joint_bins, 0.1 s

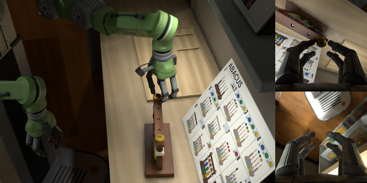R joints -8 -65 31 130 141 117 86, 168 -186 42, 0 0 -100, 46 89 0, 30, tips 18 -23 146, 18 23 147, -18 23 147, -18 -23 147. L joints -23 -3 87 21 50 -134 28, 511 18 181, 0 0 -100, -71 70 0, 33, tips 18 25 147, 18 -25 147, -18 -24 146, -18 25 147. Torso joints 705. Base. Camera 721 -854 982, -24 71 -66, 96 29 -4

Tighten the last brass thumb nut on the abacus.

128 128 128 128 128 128 128 61 128 128 128 128 128 128 128 128 128 128 128 128 128 122 139 120 124 134 168 67 128 128 128 128 128 128 128 128 128 128 128 128 128 128 128 128
